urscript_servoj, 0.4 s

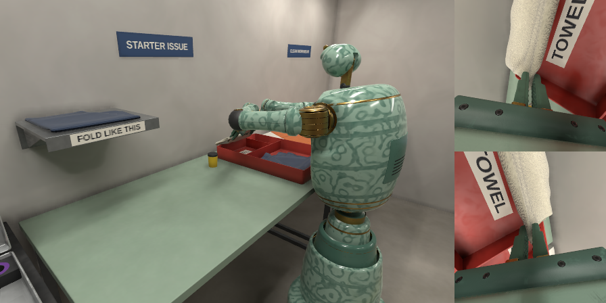R joints 87 22 -77 78 72 -84 -14, 697 -101 135, 60 7 -80, 80 8 60, 9. L joints 95 17 -89 79 76 -90 10, 675 75 134, 59 5 -80, -80 -9 -60, 7. Torso joints 266. Base. Camera -399 1091 554, 70 -64 -32, -67 -74 -1
servoj([1.5256, 0.3799, -1.3392, 1.3586, 1.2644, -1.4671, -0.2431]) # right
rq_move(235) # right
servoj([1.6561, 0.2976, -1.5561, 1.3862, 1.3337, -1.5647, 0.1752]) # left
rq_move(239) # left
set_torso([0.266])
set_base([0.000, 0.000, 0.0000])

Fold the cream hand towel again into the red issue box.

servoj([1.5100, 0.4041, -1.3452, 1.4122, 1.2826, -1.4959, -0.2093]) # right
rq_move(242) # right
servoj([1.6441, 0.3129, -1.5626, 1.4336, 1.3518, -1.5895, 0.2112]) # left
rq_move(246) # left
